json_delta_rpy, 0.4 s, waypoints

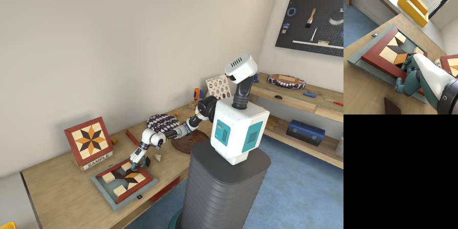R 392 -307 26, -2 4 -100, 96 27 0, 14, tips 17 26 107, 17 66 108, 6 45 62, -10 43 55, -22 42 51. Base. Camera 679 486 884, -46 -74 -48, -87 50 7

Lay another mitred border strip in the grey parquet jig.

{"arm": {"position": {"x": 0.1, "y": 0.3, "z": -7.7}, "grip": 0.12, "thumb": {"thumb_x": 0.0, "thumb_y": 0.5, "thumb_z": -0.5}, "index": {"index_x": 0.0, "index_y": -0.5, "index_z": -0.5}, "middle": {"middle_x": 0.0, "middle_y": -0.5, "middle_z": 0.2}, "ring": {"ring_x": -0.3, "ring_y": -0.5, "ring_z": 0.1}, "little": {"little_x": 0.7, "little_y": -0.9, "little_z": 0.7}}}
